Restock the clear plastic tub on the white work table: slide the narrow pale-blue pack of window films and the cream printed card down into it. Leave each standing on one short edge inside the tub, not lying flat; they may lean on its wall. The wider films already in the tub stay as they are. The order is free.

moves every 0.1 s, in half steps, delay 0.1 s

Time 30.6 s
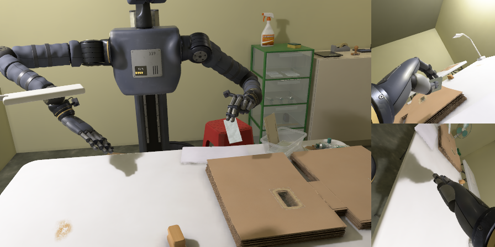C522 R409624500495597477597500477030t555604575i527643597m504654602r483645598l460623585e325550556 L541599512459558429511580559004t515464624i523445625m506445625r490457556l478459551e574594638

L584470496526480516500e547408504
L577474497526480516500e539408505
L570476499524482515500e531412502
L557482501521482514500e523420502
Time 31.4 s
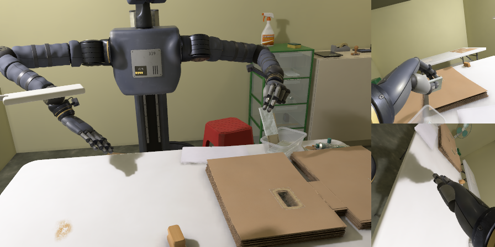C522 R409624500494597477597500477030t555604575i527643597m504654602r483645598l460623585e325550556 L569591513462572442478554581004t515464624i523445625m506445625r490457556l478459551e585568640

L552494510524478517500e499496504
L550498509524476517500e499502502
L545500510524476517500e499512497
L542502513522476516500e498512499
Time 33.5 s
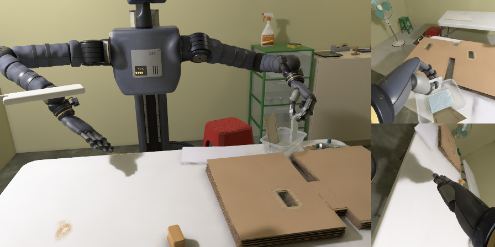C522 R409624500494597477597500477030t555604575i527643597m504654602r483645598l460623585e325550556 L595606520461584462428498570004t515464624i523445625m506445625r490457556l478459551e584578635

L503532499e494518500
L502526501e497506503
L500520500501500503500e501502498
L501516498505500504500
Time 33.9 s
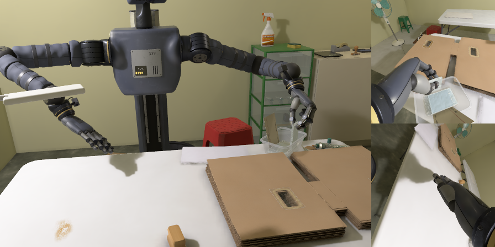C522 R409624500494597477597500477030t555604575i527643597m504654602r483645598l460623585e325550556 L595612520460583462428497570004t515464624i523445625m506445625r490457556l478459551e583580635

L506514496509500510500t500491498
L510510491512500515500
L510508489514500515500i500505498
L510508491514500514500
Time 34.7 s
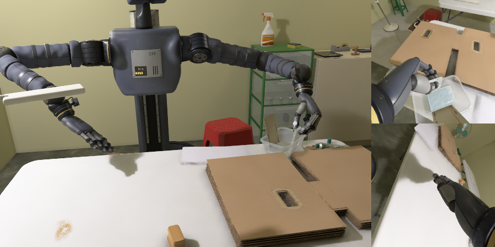C522 R409624500494597477597500477030t555604575i527643597m504654602r483645598l460623585e325550556 L598615518449581472430479568004t515464624i524445625m506445625r490457556l478459551e588574627

Lt501493498i499503499m500503498
Lt500498499i500501499m500501499
Lt500501500i500499500m500499500
Lt500502500i500498500m500498500
Lt500503500i500497500m500497500
Lt500504500i500495500m500496500
Lt500509500i500490501m500490501r500502504l500500503
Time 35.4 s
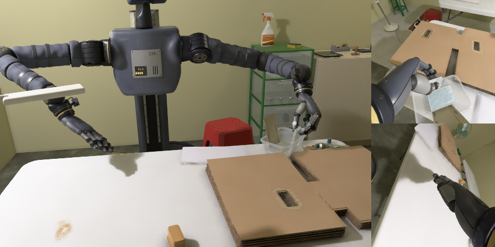C522 R409624500494597477597500477030t555604575i527643597m504654602r483645598l460623585e325550556 L598615518449581472430479568010t515467624i524443625m506442624r490457556l478459551e588574627

Lt500507500i500491501m500491501r500501504l500501503
Li500493501r500502507l501502506
Li500497500m500497500
Lr500500504l500500503
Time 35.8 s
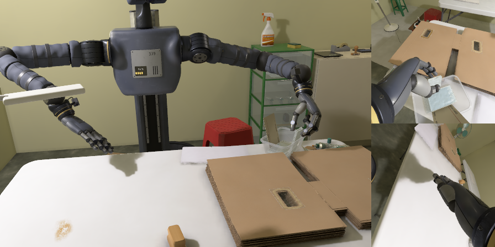C522 R409624500494597477597500477030t555604575i527643597m504654602r483645598l460623585e325550556 L597615518449581472430479568026t515474624i524433626m506433625r490459562l478460556e588574627

Lr500500502l500500502
L500498500r500500502
L503486499
L504472495r500500502l501500501
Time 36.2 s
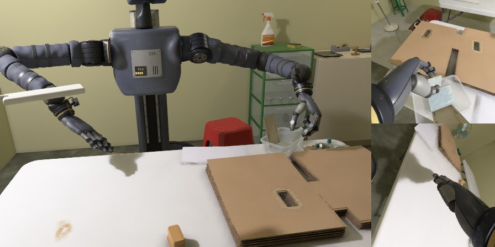C522 R409624500494597477597500477030t555604575i527643597m504654602r483645598l460623585e325550556 L598613518449581472430479568028t515475624i524432625m506432625r490460565l478461559e588574627

L507456492r500500501
L509442493t500503500i500497500m500497500
L506428496
L500420500t500504500i500496500m500496500
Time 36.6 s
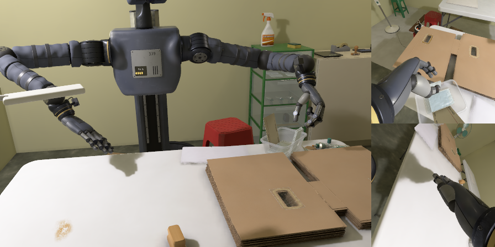C522 R409624500494597477597500477030t555604575i527643597m504654602r483645598l460623585e325550556 L599602517449581472430479568032t515477624i524430625m506430625r490460566l479461559e589572625

L490426509t500503500i500497500m500497500
L481436519t500504500i500496500m500497500e499498502
L477454524t500504500i500496500m500496500e497502509
L479470522m500497500
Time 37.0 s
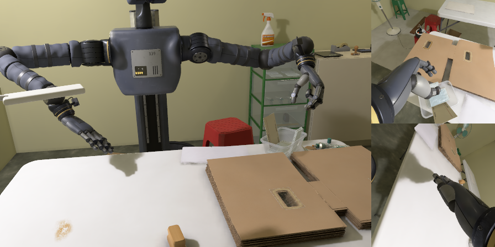C522 R409624500495597477597500477030t555604575i527643597m504654602r483645598l460623585e325550556 L596588520449581472430479568040t515481624i524425625m506426625r490460566l479461559e589571625

L486486514
hold
hold
hold
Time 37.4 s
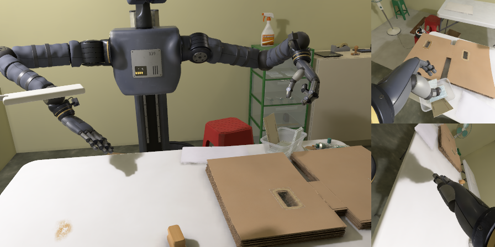C522 R409624500494597477597500477030t555604575i527643597m504654602r483645598l460623585e325550556 L594586522449581472430479568043t515482624i524424625m506424625r490460566l479461559e589572626

hold
hold
hold
hold
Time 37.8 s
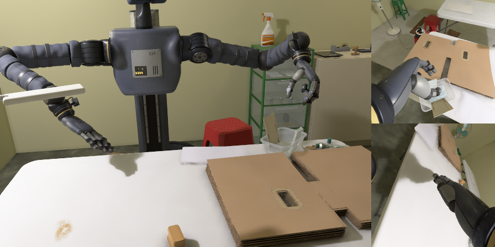C522 R409624500494597477597500477030t555604575i527643597m504654602r483645598l460623585e325550556 L594586522449581472430479568043t515482624i524424625m506424625r490460566l479461559e589572626

hold
hold
hold
hold
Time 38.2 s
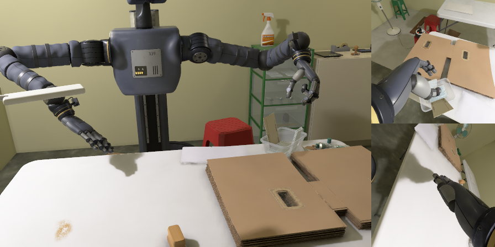C522 R409624500494597477597500477030t555604575i527643597m504654602r483645598l460623585e325550556 L594586522449581472430479568043t515482624i524424625m506424625r490460566l479461559e589572626

done
